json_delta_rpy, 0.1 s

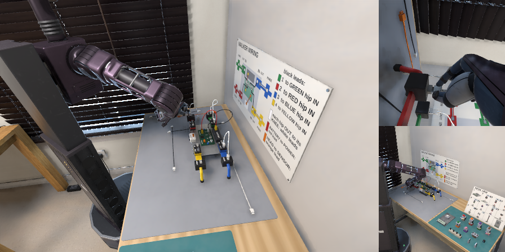R 418 -318 109, 62 -55 -56, 76 60 26, 1, tips 12 29 104, 14 49 105, 6 38 53, -8 36 47, -18 35 42. Base. Camera -259 -829 646, 64 49 -60, 56 -82 -8

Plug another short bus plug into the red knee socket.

{"arm": {"position": {"x": 0.4, "y": 0.2, "z": -1.7}, "rotation": {"roll": 1.6, "pitch": -1.8, "yaw": -1.1}, "grip": 0.00}}
